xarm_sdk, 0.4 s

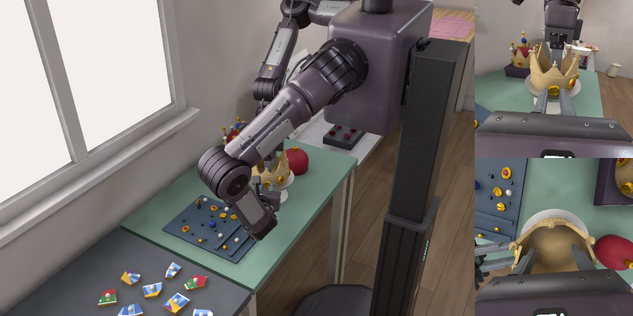R 351 8 120, 0 0 -100, 37 -93 0, 71. L 317 88 104, 37 -91 -20, -93 -38 0, 22. Base. Camera -296 1084 966, 49 -68 -54, -83 -56 -5
right.set_servo_cartesian([350.8, 8.4, 119.5, 180.0, 0.3, 22.0])
right.set_gripper_position(545)
left.set_servo_cartesian([317.4, 87.8, 104.1, 178.7, -78.2, -66.7])
left.set_gripper_position(170)
base.move(0.0, 0.0, 0.0)

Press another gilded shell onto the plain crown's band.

right.set_servo_cartesian([351.0, 8.1, 119.5, 180.0, 0.3, 22.0])
left.set_servo_cartesian([323.9, 81.2, 104.2, 181.0, -77.8, -69.4])
left.set_gripper_position(153)
